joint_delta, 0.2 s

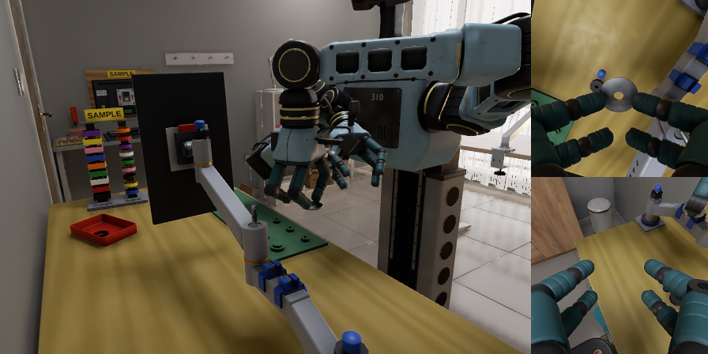R joints 51 6 -68 132 29 -82 126, 309 174 986, 37 75 -56, 90 -44 0, 48, tips 19 -32 131, 19 32 131, -19 32 131, -19 -32 131. L joints 118 48 -110 98 -72 89 74, 486 223 973, 0 0 -100, 88 47 0, 20, tips 19 17 109, 19 -19 109, -19 -13 107, -19 13 107. Torso joints 615. Base. Camera 794 665 1180, -47 -84 -27, -87 49 -4

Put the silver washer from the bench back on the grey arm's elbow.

R500500500500501500500501t500500500i500500500m500500500r500500500 L492432516378517526465486t500498499i500505497m500500500r500500500 B500500500
